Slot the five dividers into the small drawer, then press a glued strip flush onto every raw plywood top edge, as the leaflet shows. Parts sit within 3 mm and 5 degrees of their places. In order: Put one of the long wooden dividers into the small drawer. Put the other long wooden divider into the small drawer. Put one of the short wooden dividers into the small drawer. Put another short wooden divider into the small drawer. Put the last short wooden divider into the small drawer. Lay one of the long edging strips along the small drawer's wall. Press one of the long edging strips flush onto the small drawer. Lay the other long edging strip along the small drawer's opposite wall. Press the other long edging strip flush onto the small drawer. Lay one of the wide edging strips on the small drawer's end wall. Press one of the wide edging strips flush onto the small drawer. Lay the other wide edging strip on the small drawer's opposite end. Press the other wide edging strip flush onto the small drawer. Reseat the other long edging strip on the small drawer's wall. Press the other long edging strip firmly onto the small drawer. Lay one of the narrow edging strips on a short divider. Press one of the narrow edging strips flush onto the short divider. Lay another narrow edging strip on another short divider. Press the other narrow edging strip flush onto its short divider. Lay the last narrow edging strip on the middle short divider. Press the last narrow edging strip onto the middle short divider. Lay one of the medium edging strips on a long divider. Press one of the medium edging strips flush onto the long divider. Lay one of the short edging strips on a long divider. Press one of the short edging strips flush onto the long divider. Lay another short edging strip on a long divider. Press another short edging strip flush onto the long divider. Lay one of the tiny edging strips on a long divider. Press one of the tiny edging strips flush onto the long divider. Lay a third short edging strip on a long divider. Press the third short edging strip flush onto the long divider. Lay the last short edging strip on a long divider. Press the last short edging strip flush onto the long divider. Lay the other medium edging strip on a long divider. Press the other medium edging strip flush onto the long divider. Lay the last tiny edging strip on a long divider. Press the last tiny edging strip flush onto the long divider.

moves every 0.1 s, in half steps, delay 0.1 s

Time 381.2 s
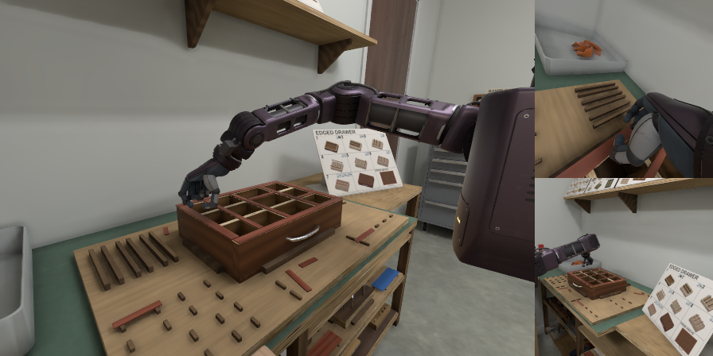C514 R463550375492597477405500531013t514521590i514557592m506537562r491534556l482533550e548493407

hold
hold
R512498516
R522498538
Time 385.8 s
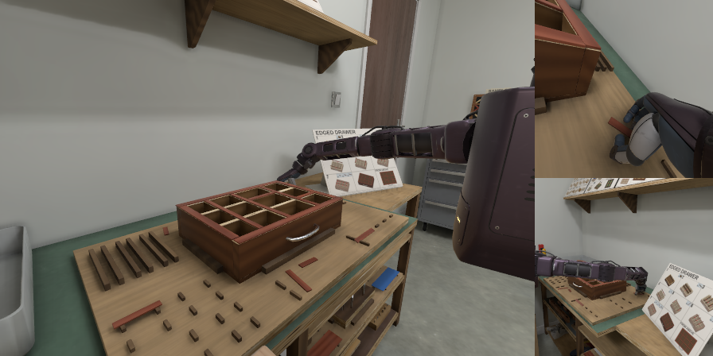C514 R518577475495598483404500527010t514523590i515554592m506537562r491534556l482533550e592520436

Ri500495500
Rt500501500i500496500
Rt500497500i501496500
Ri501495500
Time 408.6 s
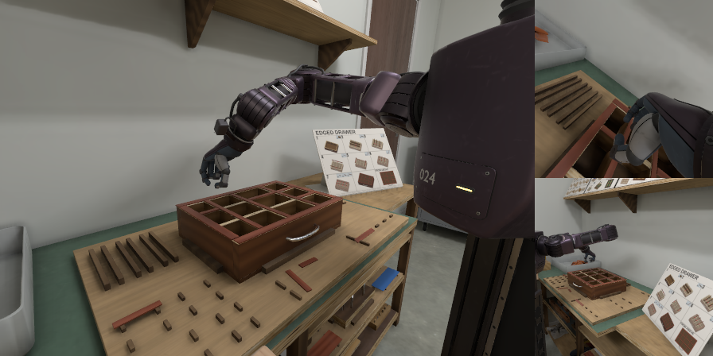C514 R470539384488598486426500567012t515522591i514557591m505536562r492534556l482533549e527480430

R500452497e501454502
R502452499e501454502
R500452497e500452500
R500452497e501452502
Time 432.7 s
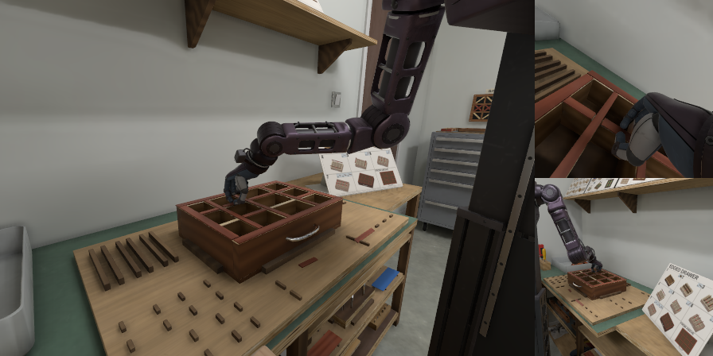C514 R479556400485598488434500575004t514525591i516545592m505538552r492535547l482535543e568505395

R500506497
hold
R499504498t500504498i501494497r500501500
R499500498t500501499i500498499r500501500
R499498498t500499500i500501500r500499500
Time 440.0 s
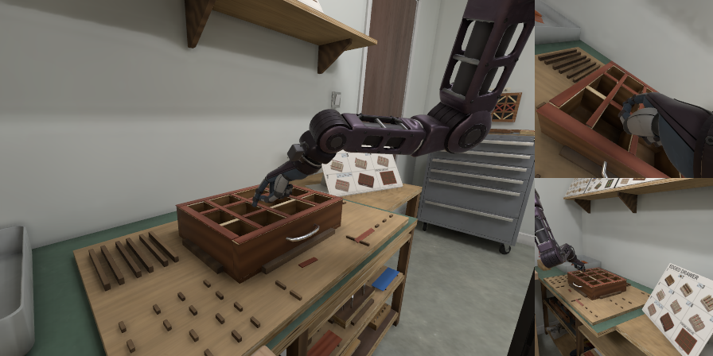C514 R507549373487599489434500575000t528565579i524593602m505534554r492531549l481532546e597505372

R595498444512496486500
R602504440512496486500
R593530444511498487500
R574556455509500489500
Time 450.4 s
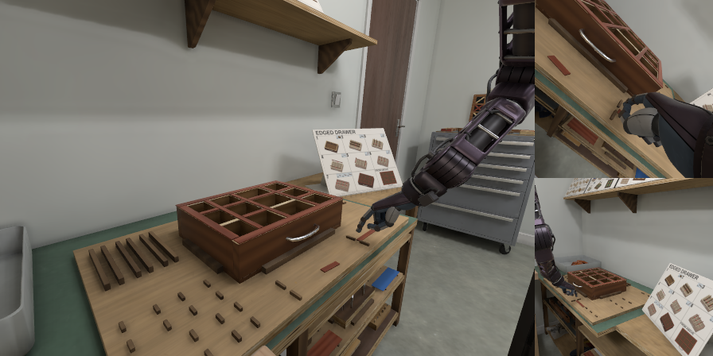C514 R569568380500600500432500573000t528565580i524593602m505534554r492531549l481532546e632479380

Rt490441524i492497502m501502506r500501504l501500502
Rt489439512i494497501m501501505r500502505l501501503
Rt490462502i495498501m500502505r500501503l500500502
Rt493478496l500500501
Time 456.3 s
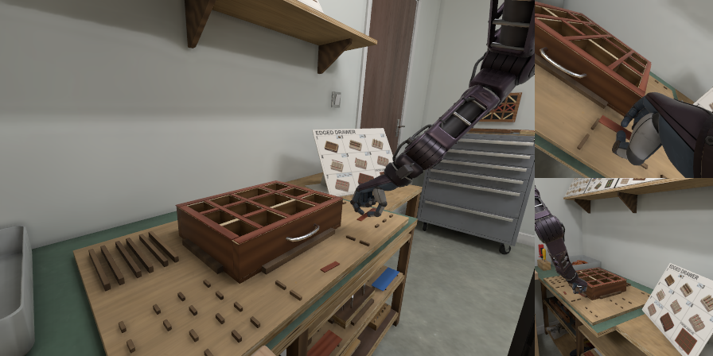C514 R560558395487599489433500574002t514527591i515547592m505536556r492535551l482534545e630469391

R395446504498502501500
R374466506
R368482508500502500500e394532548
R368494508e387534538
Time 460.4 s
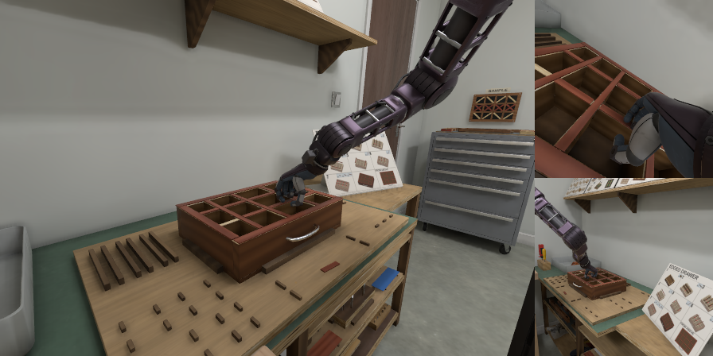C514 R514556398485598487434500575013t514521591i515556590m505537562r492534555l482533550e595483401

Ri500501502
hold
Ri499502503
hold
Ri499502504
R504500492i499503504
R509486481499502498500e506492505
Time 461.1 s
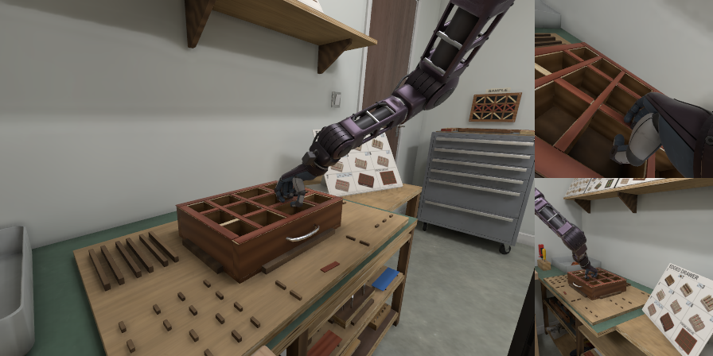C514 R514556398484598487434499575013t514521591i515556590m505537562r492533556l482533550e595483401

R520478459499504498500e518498497
R533476430500506500500e530512481
R548482405502508499500i501498499e541530461
R558492388503510498500i501498498e544544444
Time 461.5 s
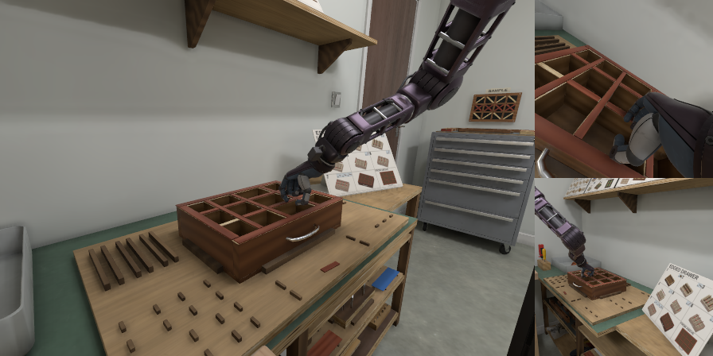C514 R519552389485598487436500577014t514521591i514559594m505537562r492533556l482533550e601485397

R558510385502510496500t500501500e541554429
R554534390500510497500e536554420
R543558408499508498500e526550420
R528580439500506500500e511540433
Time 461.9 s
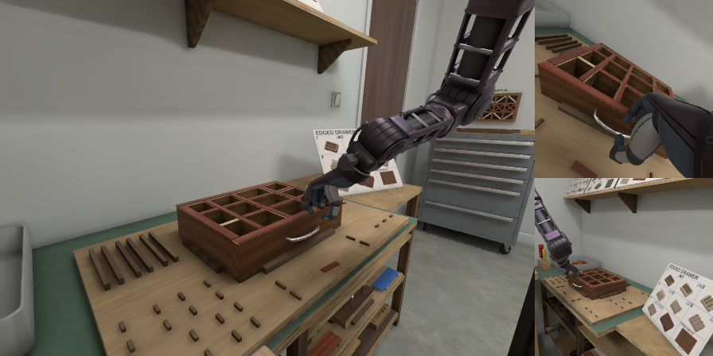C514 R529554369485598490441500581013t515521591i515557592m505537562r492533556l482533550e607493386

R514580468
R505564487
R502538496
R499518498
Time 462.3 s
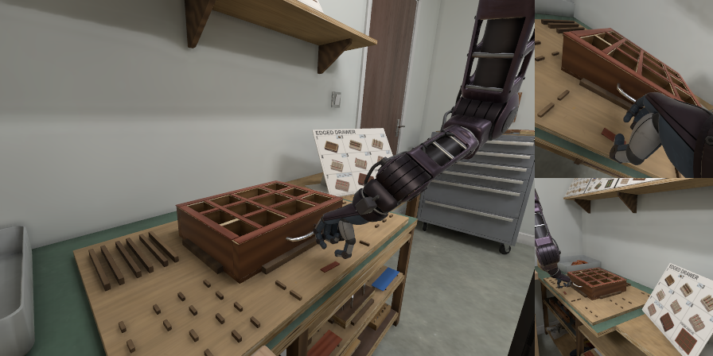C514 R533569361485598490443500582013t515522591i515557592m505537562r492533556l482533550e608499375

hold
hold
hold
hold
R500510500500500497500
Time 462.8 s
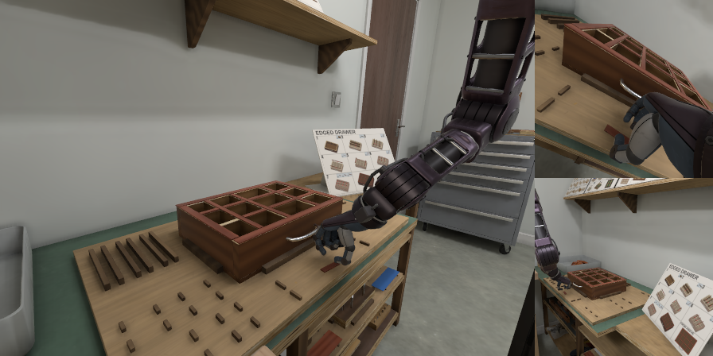C514 R533571361485598490443500582013t515522591i515557592m505537562r492533556l482533550e608500374

R499520498500498497500
R500524497
R500522497
R500516497
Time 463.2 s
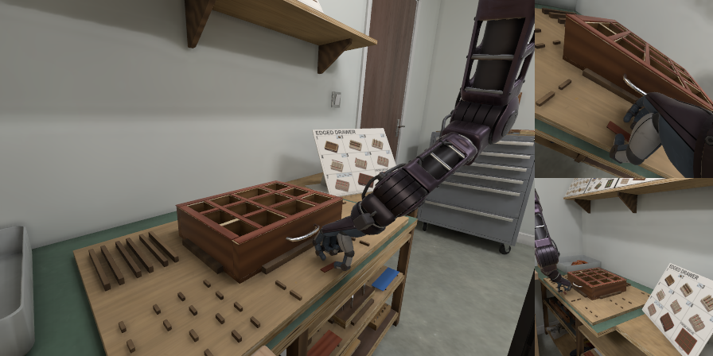C514 R533575361486599490442501582013t515522591i515557592m505537562r492533556l482533550e607501374

R499510498
hold
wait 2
Rt500504500i500495500
hold
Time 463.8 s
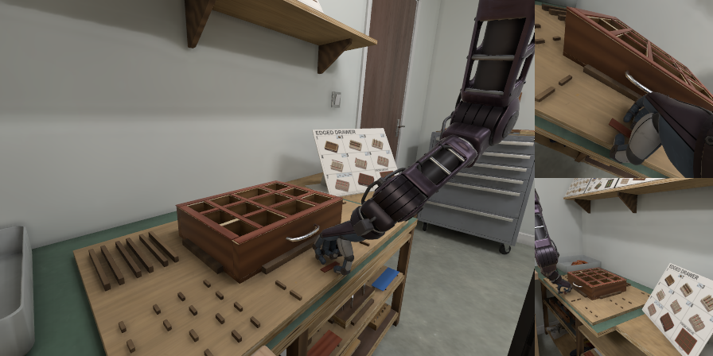C514 R533577361486599490442501582013t514522591i515557592m505537562r492533556l482533550e606502373

Ri500495500
Rt500502500i501495500
Rt500502500i501495500
Rt500497500i501495500
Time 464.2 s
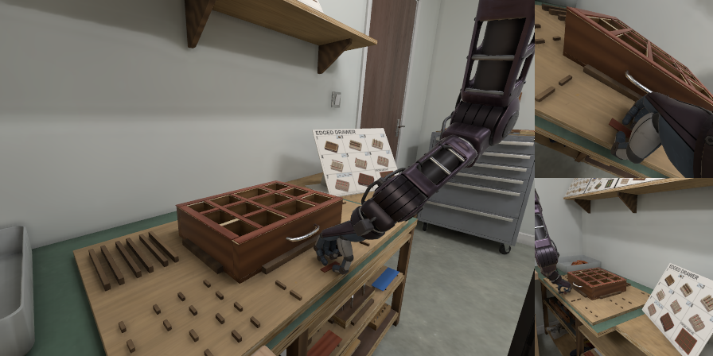C514 R533577361486599490442501582005t515526591i515551592m505537562r492533556l482533550e606502373

Ri501495500
Ri500495500
Rt500500499i500499499
Rt500504499i500498498m500500499r500500499
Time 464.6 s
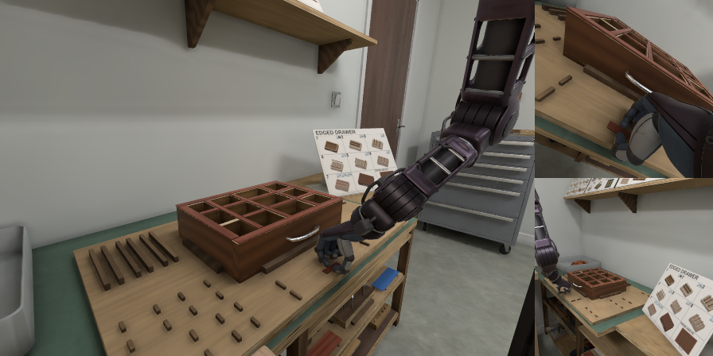C514 R533577361486599490442501582005t515524591i516545592m505537562r492533556l482533550e606502373

Rt501506498i501497497m500500497r500500498l501500498
Ri501496498r500500497
R499494498t500505498i501495497m500500497
R499482498m500500497r500500498l501500498
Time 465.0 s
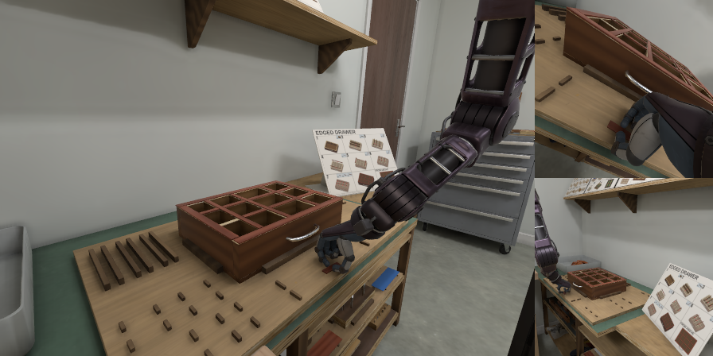C514 R533577361486599490442501582003t515526590i516546591m505537560r492533554l482533548e606502373

R499472498r500500498
R499466498m500500497r500500498l500500498e504490517
R499472498e502490516
Rm500500498r500500498l500500498
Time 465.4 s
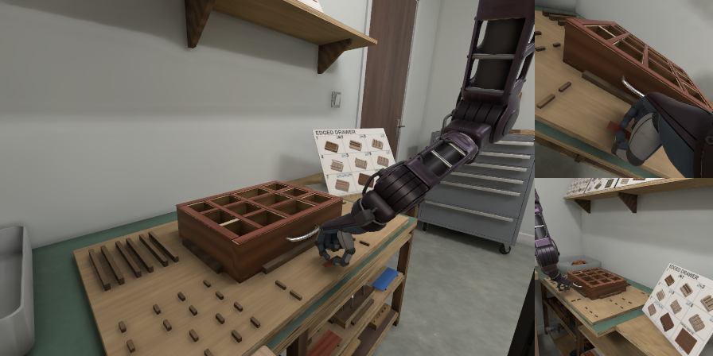C514 R533572361486599490442501582003t515526591i516546592m505537557r492533551l483533546e607500374

R500496497m500500498r500500498
hold
hold
R499500498m500501499r500501499l500501499
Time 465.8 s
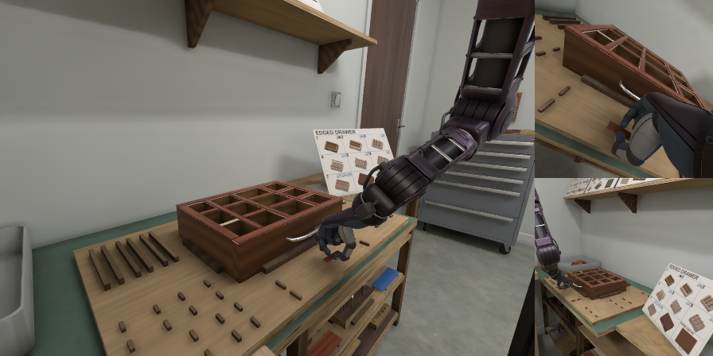C514 R533570361486599490442501582003t515526591i516546592m505537554r492533549l482533544e608499375

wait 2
R497482500
R492460499r499501499l500501499
R475436503500498500500
R454424508
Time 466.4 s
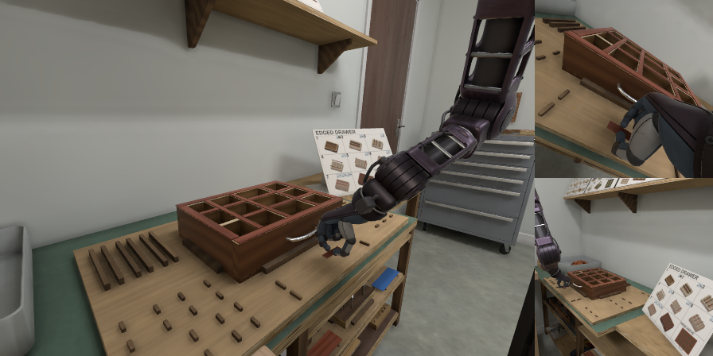C514 R532565361486599490442501582004t515526591i516546592m505538553r492534548l482534543e608498377

R423428513500496500500e444500532
R398444519500494503500e419506531
R381466523500494503500r500501499e403510522
R377482524498494501500e401510509
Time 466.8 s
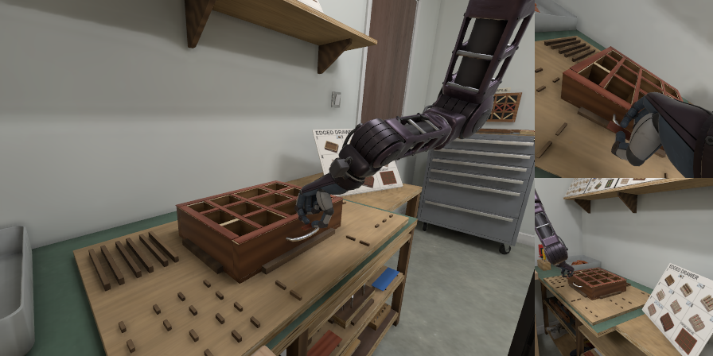C514 R516552365486598489440500580004t515526591i516546592m505538553r491535547l482535543e593499383

R374492523498494501500e398506501
R377498524500494503500e402502496
R387502521500494503500e408500492
R405508518e422498487
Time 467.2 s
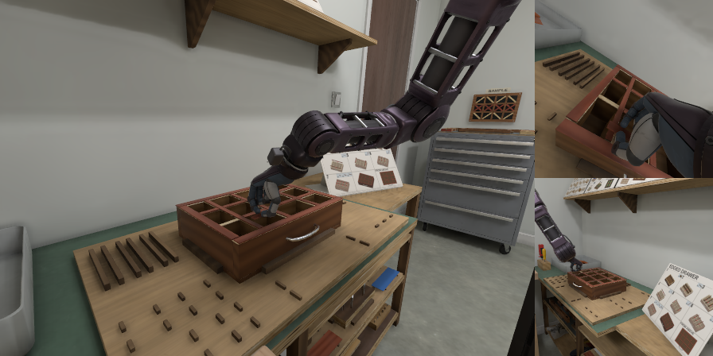C514 R494551369485598488437500578004t515526591i516546592m505538553r491536547l482535543e578500383

R435516512498498501500
R465520506498498501500
R487516499
hold
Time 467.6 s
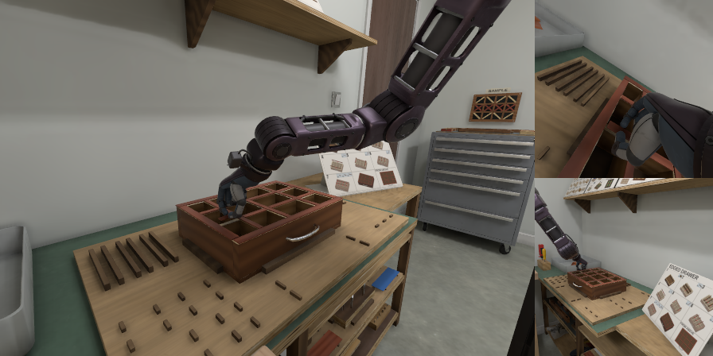C514 R479554372485598486435501576004t515526591i516546592m505538553r491536547l482535543e566500380

R502500499
hold
hold
hold
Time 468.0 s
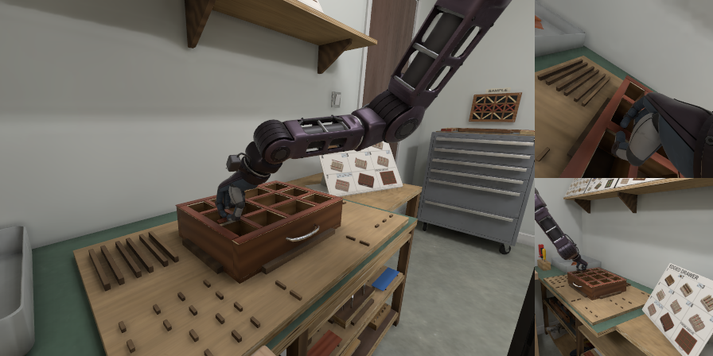C514 R479554372485598486435501576004t515526591i516546592m505538553r491536547l482535543e565500380

R502500499501502502500
R503502500500502503500
R503506500
R502506499
R500506497
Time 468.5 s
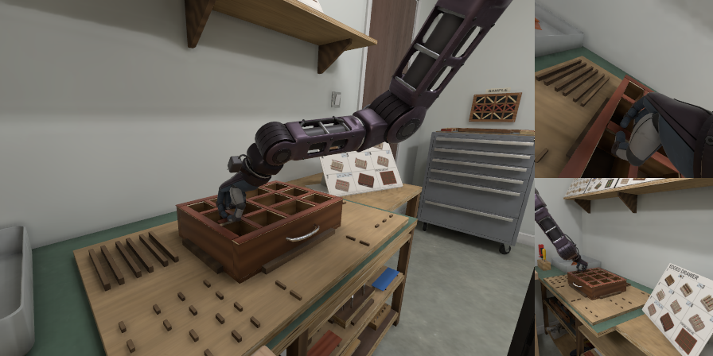C514 R479555373484598486436500577004t515526591i516546592m505538553r491536547l482535543e566500380

R500506497
R500506497
R500506497501500502500
hold
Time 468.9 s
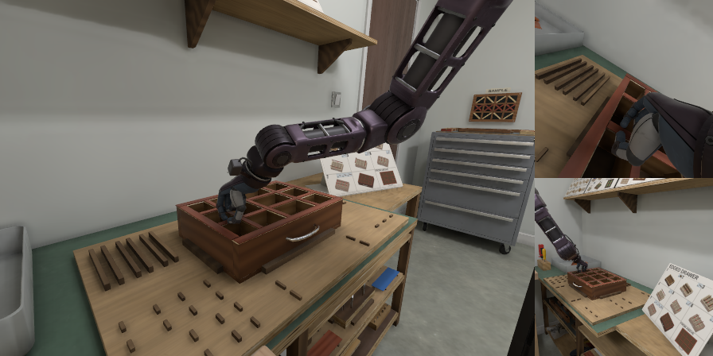C514 R479556373484598486436500577004t515526590i516546592m505538553r491536547l482535543e566501379

R502502499t500504498i500496498
R502500499t500501500i500498500
R502498499t500499500i500501500
Rt500496500i500503500
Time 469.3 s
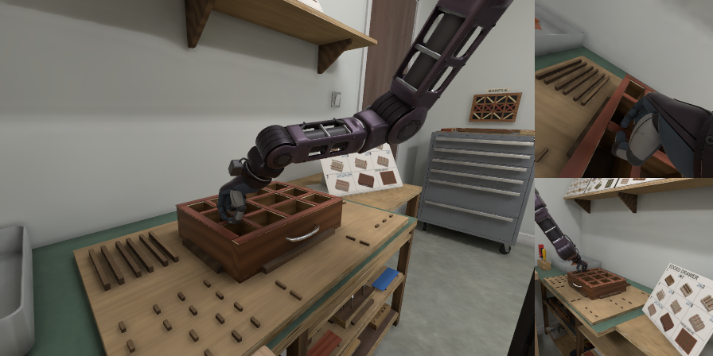C514 R479556373483598486436499576004t515526590i516546592m505538553r491536547l482535543e566501379

R500496497t500494500i500506500
R505488494t500496500i499510500m500499504r500500503l500500502
R511484487m500500505r500499503l500499503
R519488482i499505500m500500505r500498506l500498505
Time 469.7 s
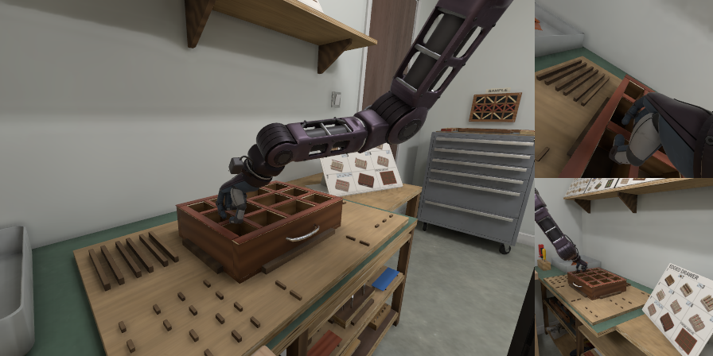C514 R480554372483598486436499576013t515521590i515555592m505537556r492535549l482534544e567501380

R522496479499500498500m500500505r500500504l500499503
R514502485t500501500m500499504r500500503
R507508493m500499503r500500502l501500501
R500514497r500500502l501500501
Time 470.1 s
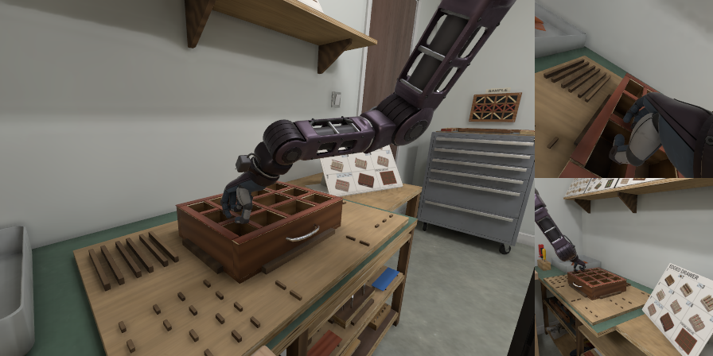C514 R483554369484598486436500577013t515521590i515557592m505537561r492534553l482533547e569502379

R500516497m500500501l500500501
R499512498l500500501
Rr500499501l500500501
Ri499501501
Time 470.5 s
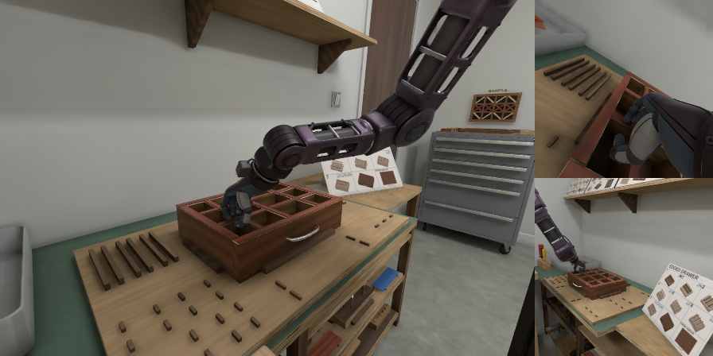C514 R483556369483598486436500577012t515522590i515556590m505537562r492534555l482533549e569502378

R502508496i499502502l500500501
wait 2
R502490499i499502503
R499470498t499494500i498509503
R491440501t498485504i497522506e489486523
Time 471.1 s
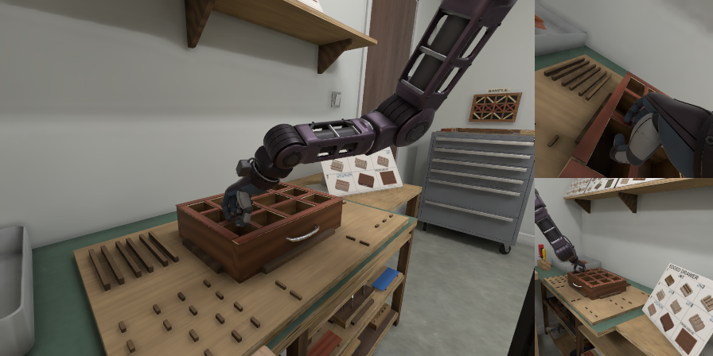C514 R483555369484598486436500576013t514522590i514558592m505537562r492533555l482533550e569502378

R481418504t499485507i499517506e478478528
R464402508t499488506i500510504
R449398512t500493503i501501501
R445404509e435450539
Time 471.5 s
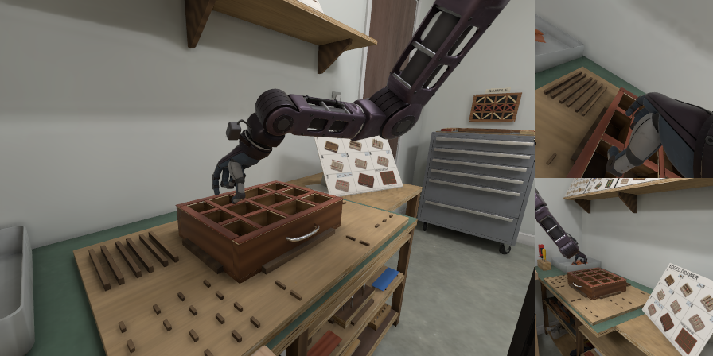C514 R478538371483598486436500577039t513505597i512576598m505537562r492533555l482533550e566499383

R454420508e428414568
R468442510e442412566
R480462509e463436541
R491480501e483470517
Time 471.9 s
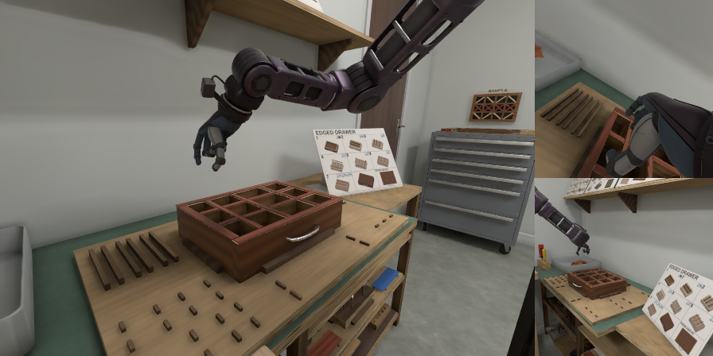C514 R469524373484598486436500577041t513503597i513576598m505537562r492533555l482533550e551483394

hold
hold
hold
hold
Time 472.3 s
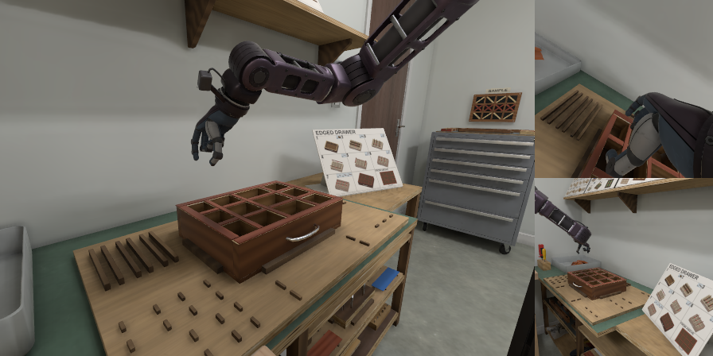C514 R468522373484598486436500577041t513503597i513576598m505537562r492533555l482533550e550481395

hold
hold
hold
hold
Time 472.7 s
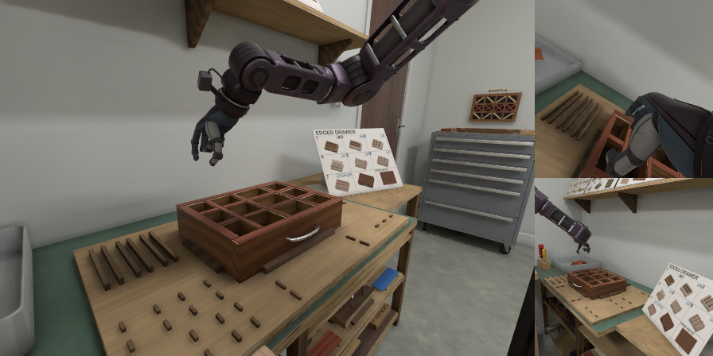C514 R468523373484598486436500577041t513503597i513576598m505537562r492533555l482533550e551481395

hold
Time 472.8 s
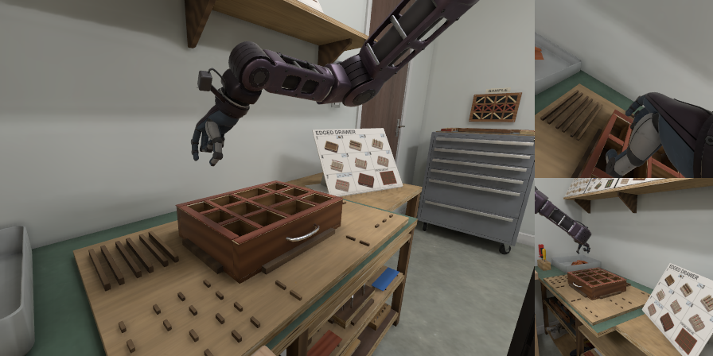C514 R468523373484598486436500577041t513503597i513576598m505537562r492533555l482533550e551481395

hold
hold
R502498499
done
